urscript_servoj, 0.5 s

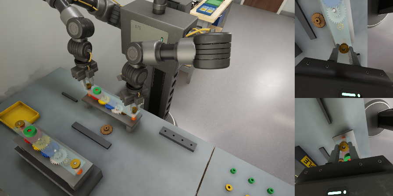R joints 125 17 -119 120 -59 21 -74, 448 -136 133, 0 0 -100, -99 12 0, 28. L joints 122 19 -113 120 -65 20 74, 443 134 133, 0 0 -100, -90 43 0, 28. Torso joints 680. Base. Camera 880 427 774, -60 -32 -73, -53 84 7
servoj([2.1873, 0.3049, -2.0811, 2.0890, -1.0230, 0.3622, -1.2924]) # right
rq_move(190) # right
servoj([2.1207, 0.3250, -1.9689, 2.0976, -1.1351, 0.3447, 1.2982]) # left
rq_move(190) # left
set_torso([0.680])
set_base([0.000, 0.000, 0.0000])

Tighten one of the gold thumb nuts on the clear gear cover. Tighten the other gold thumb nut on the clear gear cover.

servoj([2.1493, 0.3242, -2.0201, 2.0857, -1.0901, 0.3573, -0.1118]) # right
rq_move(255) # right
servoj([2.1617, 0.3054, -2.0289, 2.1015, -1.0681, 0.3591, 0.1181]) # left
rq_move(255) # left
set_base([0.000, 0.000, -0.0004])
